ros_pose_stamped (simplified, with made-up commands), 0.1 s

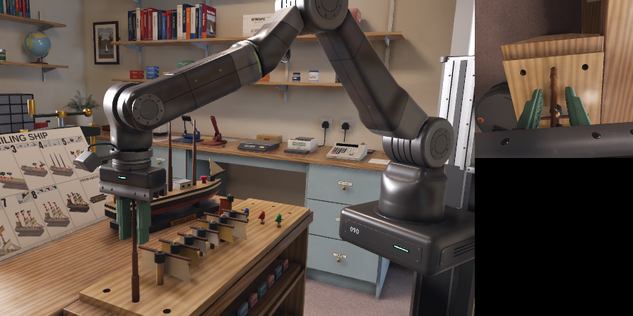R 712 -108 144, 0 0 -100, 49 -87 0, 30. Base. Camera 927 534 403, -55 -82 -18, -83 55 3
pose: {position: {x: 0.7120, y: -0.1081, z: 0.1442}, orientation: {x: -0.967, y: -0.253, z: 0.002, w: 0.000}}
gripper: {position: 0.0298}
base: {forward: 0.0000, left: 0.0000, turn_left: 0.000}

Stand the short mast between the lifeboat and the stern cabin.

pose: {position: {x: 0.7119, y: -0.1080, z: 0.1442}, orientation: {x: -0.967, y: -0.253, z: -0.001, w: -0.002}}
gripper: {position: 0.0000}
base: {forward: 0.0002, left: 0.0000, turn_left: 0.000}
